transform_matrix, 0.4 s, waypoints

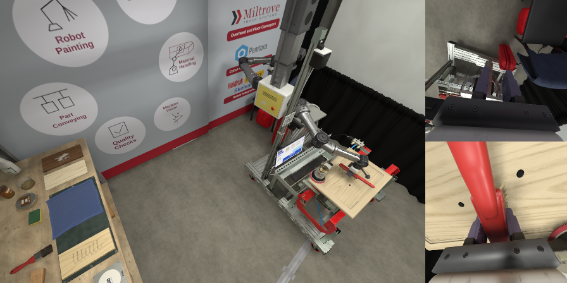R -59 -863 21, 0 0 -100, -99 12 0, 36. L 420 330 187, 0 0 -100, 100 0 0, 27. Base. Camera -1489 -732 1428, 45 47 -76, 73 -68 1
right matrix: -0.123 -0.992 0.000 -0.059 -0.992 0.123 0.000 -0.863 0.000 0.000 -1.000 0.021; gripper: 0.036
left matrix: 0.003 1.000 0.001 0.420 1.000 -0.003 -0.003 0.330 -0.003 0.001 -1.000 0.187; gripper: 0.027
base: 0.000 0.000 0.000

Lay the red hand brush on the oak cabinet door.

right matrix: -0.122 -0.993 0.000 -0.059 -0.993 0.122 -0.001 -0.864 0.001 -0.001 -1.000 0.019; gripper: 0.000
left matrix: 0.003 1.000 0.001 0.420 1.000 -0.003 -0.003 0.329 -0.003 0.001 -1.000 0.187
